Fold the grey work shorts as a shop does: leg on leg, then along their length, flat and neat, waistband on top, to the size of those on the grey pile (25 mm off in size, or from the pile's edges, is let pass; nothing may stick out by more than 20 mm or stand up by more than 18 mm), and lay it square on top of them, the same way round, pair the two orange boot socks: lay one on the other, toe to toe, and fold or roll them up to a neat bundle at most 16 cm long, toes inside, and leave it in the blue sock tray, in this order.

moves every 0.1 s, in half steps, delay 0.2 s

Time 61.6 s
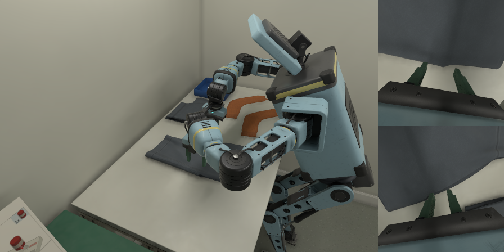C533 R531685525493600500411494545030e575625591 L510695475501600501588499452064e538638402

R519498491501502492500
R512498496501502494500
hold
R500500500
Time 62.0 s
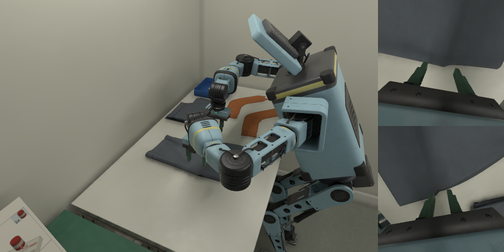C533 R536684523500600500412500547030e575626589 L510695475501600501588499452064e538638402

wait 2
R500508500498500500503 L500504500
R500518500498500500512 L498508502
R498534500 L498518502
R498546498500498500510 L499524504498500502500
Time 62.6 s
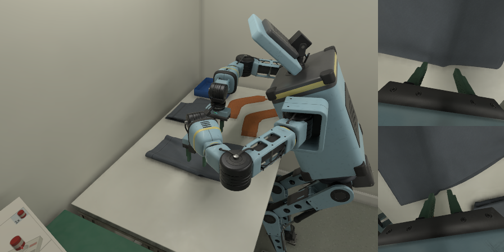C533 R536686523500600500412500547040e575627590 L510695475501600501588499452064e538638402

R498552498 L497528504
R498554498500500502509e500524498 L497528504
R500554500e500522498 L497528504500498500500
R500550498500500500503e499524494 L497526504
